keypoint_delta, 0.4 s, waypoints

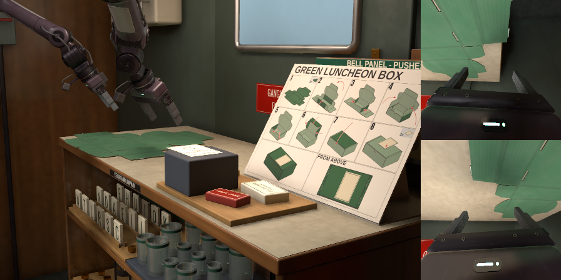R -132 209 1487, 40 82 40, -71 0 71, 106. L -349 209 1814, 53 82 21, -38 0 93, 102. Base. Camera 1161, 0 18 98, 100 0 0

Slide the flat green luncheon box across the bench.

R507528510444508537544508442 L516527501511508434461509563 B500500500
